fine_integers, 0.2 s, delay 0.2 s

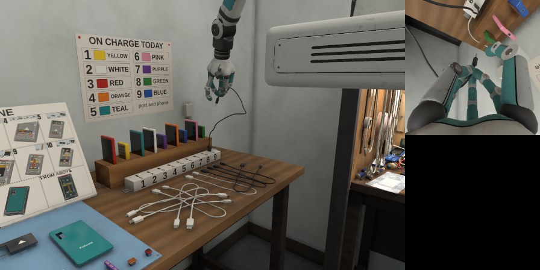R 656 -307 265, 27 -25 -93, 88 -33 35, 0, tips 0 -5 144, 49 -16 147, 4 5 144, -7 9 147, -10 -2 148. Base. Camera -31 560 354, 65 -72 -23, -74 -67 -1
65594,-30707,26536,22974,15477,1252,0,0,-531,14423,4863,-1566,14680,363,514,14382,-716,906,14667,-971,-190,14753,0,0,0

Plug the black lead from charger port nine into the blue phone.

67828,-28236,26397,18313,20127,327,0,0,875,13441,4900,-1570,14685,-318,-495,13583,144,-187,13880,410,161,13940,-3,1,2
